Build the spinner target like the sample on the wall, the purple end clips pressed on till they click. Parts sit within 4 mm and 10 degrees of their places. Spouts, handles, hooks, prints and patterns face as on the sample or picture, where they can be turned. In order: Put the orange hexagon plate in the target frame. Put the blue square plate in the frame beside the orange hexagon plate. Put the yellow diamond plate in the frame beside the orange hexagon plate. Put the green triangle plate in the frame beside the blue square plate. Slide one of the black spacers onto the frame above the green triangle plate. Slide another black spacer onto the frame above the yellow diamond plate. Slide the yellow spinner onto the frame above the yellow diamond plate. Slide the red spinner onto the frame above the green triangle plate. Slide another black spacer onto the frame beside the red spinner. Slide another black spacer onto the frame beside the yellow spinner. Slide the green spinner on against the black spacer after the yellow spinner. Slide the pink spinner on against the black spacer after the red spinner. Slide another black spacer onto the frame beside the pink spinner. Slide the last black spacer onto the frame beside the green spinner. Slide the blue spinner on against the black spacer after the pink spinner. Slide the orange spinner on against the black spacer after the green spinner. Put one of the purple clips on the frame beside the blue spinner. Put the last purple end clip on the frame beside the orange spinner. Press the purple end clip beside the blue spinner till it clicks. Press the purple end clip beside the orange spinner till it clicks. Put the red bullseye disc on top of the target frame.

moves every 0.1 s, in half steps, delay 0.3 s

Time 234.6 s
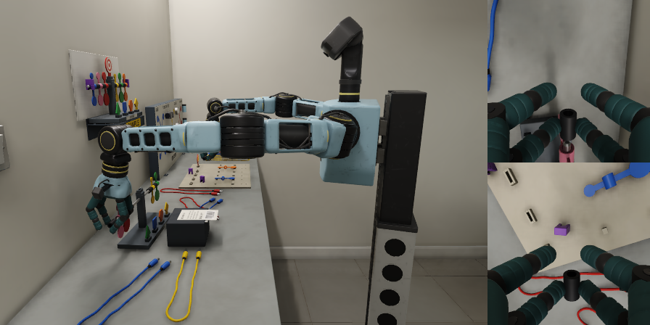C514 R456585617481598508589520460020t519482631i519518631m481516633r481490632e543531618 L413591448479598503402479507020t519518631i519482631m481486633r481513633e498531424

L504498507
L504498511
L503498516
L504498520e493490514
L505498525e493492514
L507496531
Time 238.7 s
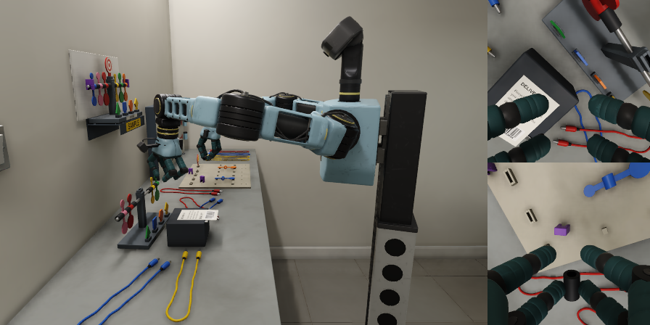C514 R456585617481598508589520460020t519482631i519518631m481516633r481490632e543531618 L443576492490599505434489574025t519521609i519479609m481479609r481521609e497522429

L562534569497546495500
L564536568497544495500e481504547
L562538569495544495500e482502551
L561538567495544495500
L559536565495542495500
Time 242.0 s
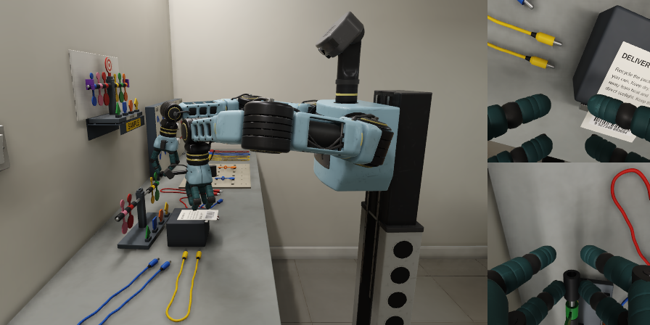C514 R421585552480598502598520493020t519482631i519518631m481516633r481490632e503530584 L467591469500600501465500594025t519521609i519480609m481480609r481521609e511524407

hold
hold
hold
hold
R502500502
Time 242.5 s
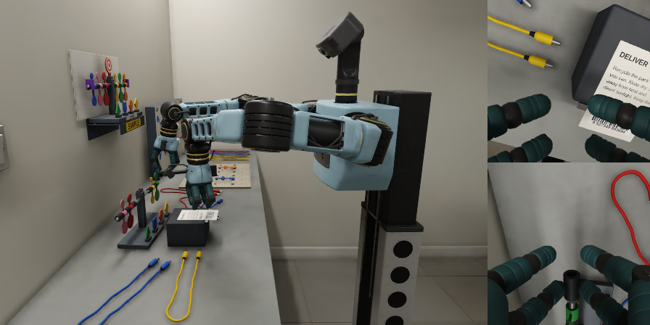C514 R422585553480598501598520493020t519482631i519518631m481516633r481490632e503531584 L467591470500600500466500594025t519521609i519480609m481480609r481521609e510524407

R502508500
R502516498
R500524490498502500500
R498526482
R497518478
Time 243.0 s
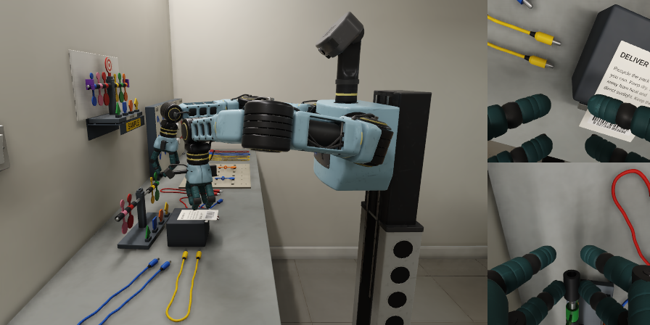C514 R422586553480598501598520493020t519482631i519518631m481516633r481490632e503531584 L467590470500600500466500594025t519521609i519480609m481480609r481521609e510524407

R499508478
R502502483
hold
hold
hold
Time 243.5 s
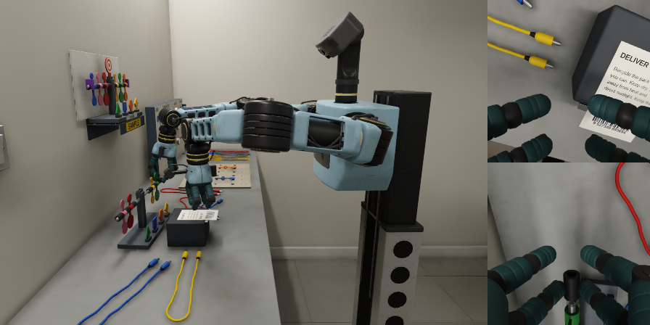C514 R421590549480598501598520492020t519482631i519518631m481516633r481490632e502533581 L467591470500600500466500594025t519521609i519480609m481480609r481521609e510524407

R502498498
R503498495
R502498489
R503498485
R502498481
R501498477
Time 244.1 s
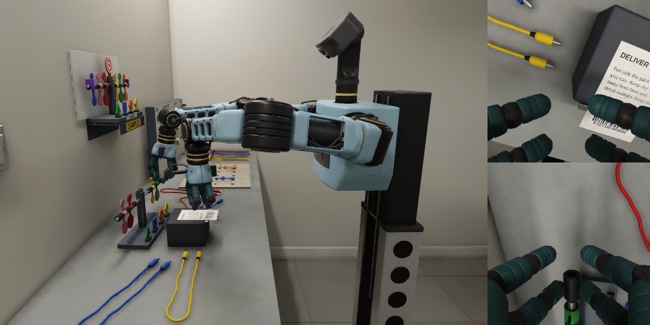C514 R421590548480598501598520492020t519482631i519518631m481516633r481490632e502533580 L467591470500600500466500594025t519521609i519480609m481480609r481521609e510524407

R500498471
R500498469
R500498473
R502498479500500502500
hold
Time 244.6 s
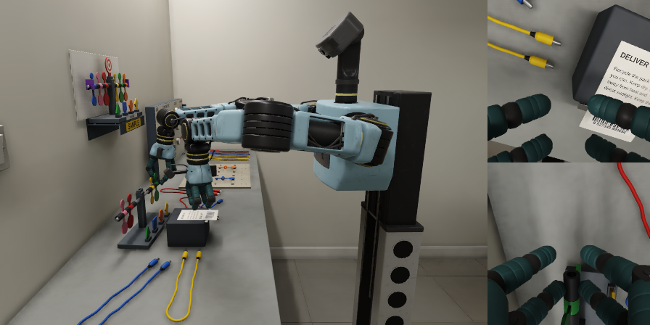C514 R420590542480598501598520492020t519482631i519518631m481516633r481490632e501533576 L467591470500600500466500594025t519521609i519480609m481480609r481521609e510524407

R503498495
hold
hold
hold
hold
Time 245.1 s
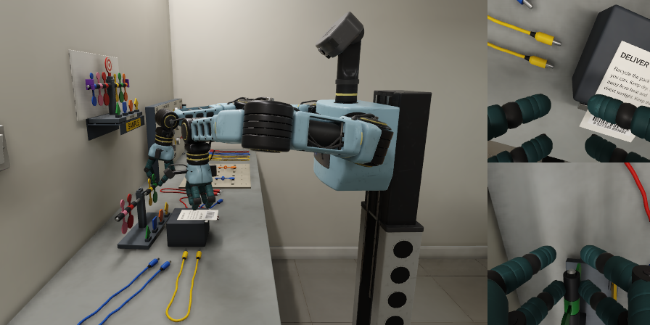C514 R420590540479598501597521492020t519482631i519518631m481516633r481490632e500533575 L467590470500600500466500594025t519521609i519480609m481480609r481521609e510524407

R503498497
hold
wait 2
Rm500488496
Rt500493502i500507502m500496499r500503499
Rt500479505i500520504m500516504r500482504
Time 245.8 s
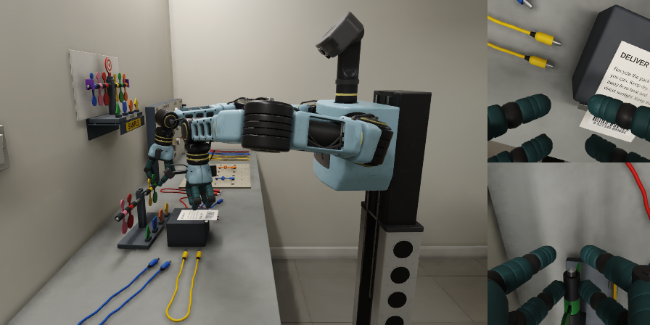C514 R420590539479598501597521492020t519482631i519518631m481516633r481490632e500533574 L467591470500600500466500594025t519521609i519480609m481480609r481521609e510524407

Rt500467503i500536502m500534502r500458502
Rt500463499i500538499m500544498r500456500
Rt500472496m500531497r500468498
Rt500484496i500517497m500523495r500475495
Ri500510498
hold
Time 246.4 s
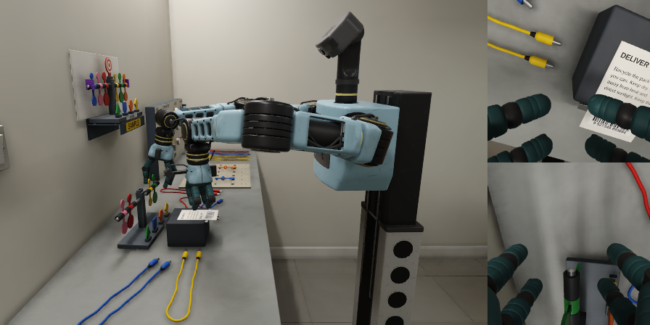C514 R420590539479598501597521492092t519445634i519553634m481549635r481453636e500533574 L467591470500600500466500594025t519521609i519480609m481480609r481521609e510524407

R504496501t500505500i500496499m500496499r500502498 L502500502
R504484501t500513500i500489499m500489499r500510499 L500504510
R504470501t500512500m500489499r500511499 L499510523
R506454501500494500500t500512500i500489500m500489500r500511500 L496516538
R513444501500488500500t500512498i500488500m500488500r500512500 L494522550
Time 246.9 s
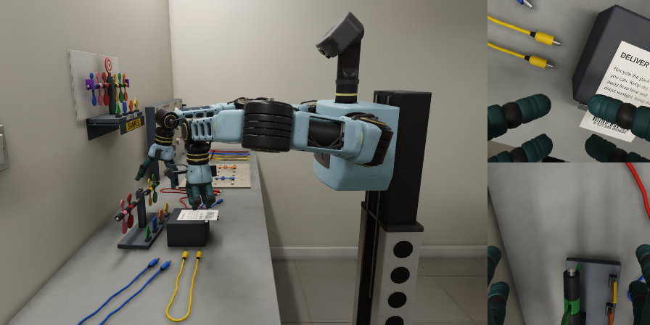C514 R420590539479598501597521492109t519438631i519563632m481562632r481437632e500533575 L467591470500600500466500594025t519521609i519480609m481480609r481521609e510525408

R519448504502478498500t500512493i500488496m500488494r500512496 L494520548
R528462504503470497500t500514486i500488491m500488490r500511491 L496516540500500502500
R531474503505462497500t500515483i500484484m500483482r500515484 L499508523
R535482503505458497500t500512487i500485484m500485485r500515484
R535484503503458497500t500509491i500488487m500489488r500512487
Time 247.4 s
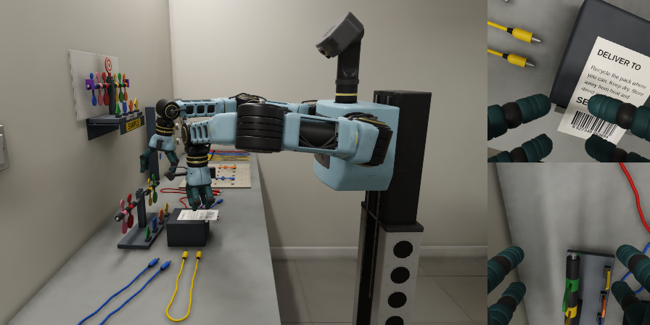C514 R422580540479598500598521501070t519459627i519544630m481544629r481456630e501528577 L466595479501600500465500594025t519521609i519480609m481480609r481521609e506527416

R535486503503458495500t500509495i500492491m500492492r500509491
R533490503503458495500t500503498i500492495m500492496r500508495
R533494503505458495500t500503499i500498498m500498498r500502498
R533496503505458497500t500502500i500497499m500496499r500503499
R535498503505458497500t500501499i500498499m500498499r500502499
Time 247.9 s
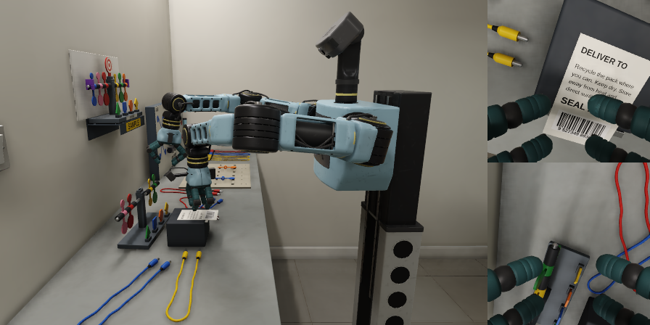C514 R429576540482598497593518532033t519477610i519526611m481525610r481474611e504527584 L465596481500600500466500594025t519521609i519480609m481480609r481521609e505527417

R535502503503458497500t500504497i500493496m500493496r500507496
R535508503503458497500t500502499i500497498m500497498r500503498
R533528503503458497500t500505498i500494497m500494497r500506497
R531552503505460495500t500499502i500501502m500502502r500499502
R529576502505462495500i500502502
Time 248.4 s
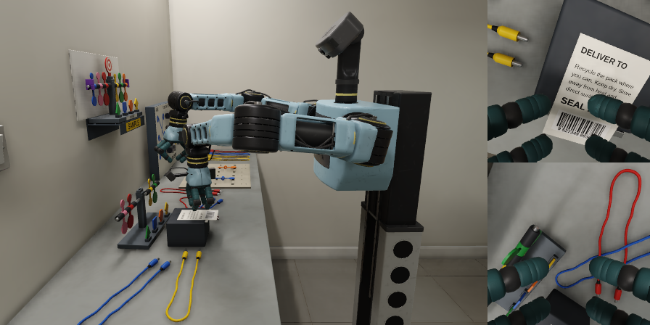C514 R436576541486599495578514561024t519480608i519520608m481519608r481480608e507527590 L465596481500600500466500594025t519521609i519480609m481480609r481521609e505527417

R527588502503466497500
R523578501502474498500
R519556502502482500500
R512530499500490500500
R506512499500496500500
